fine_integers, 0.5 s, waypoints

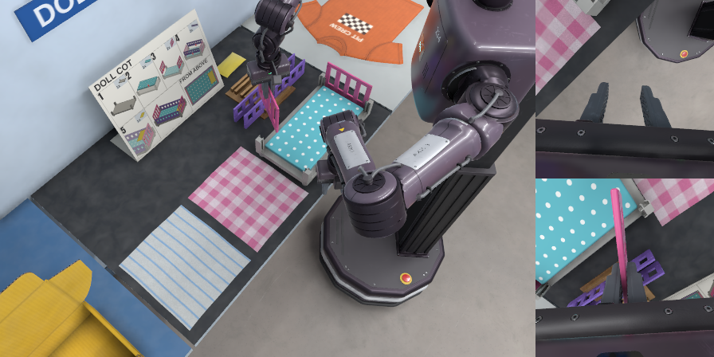R 507 -85 217, 0 0 -100, 92 40 0, 6. L 304 179 137, 0 0 -100, -99 -15 0, 40. Base. Camera 446 789 1203, 4 -51 -86, -100 -8 0
50669,-8538,21726,17259,26227,-45,564,30450,17870,13746,23795,-20482,-34,3977,0,0,0

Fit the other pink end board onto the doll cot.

45241,4424,18642,9406,29970,-48,0,30445,17946,13735,23789,-20477,-22,3977,-2,-1,1
